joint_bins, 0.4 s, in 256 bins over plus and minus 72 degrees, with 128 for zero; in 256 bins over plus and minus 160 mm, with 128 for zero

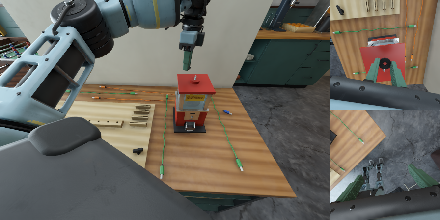R joints 148 54 -86 107 -57 114 -120, 378 -281 405, -1 1 -100, 0 -100 -1, 110. L joints 133 27 -98 64 -73 101 -42, 593 215 307, -1 -1 -100, 98 19 -1, 27. Torso joints 453. Base. Head 32 45. Camera 155 43 520, 60 37 -71, 53 -85 0

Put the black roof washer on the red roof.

128 128 128 128 128 128 128 255 124 119 128 121 126 125 129 1 128 128 128 128 128 128
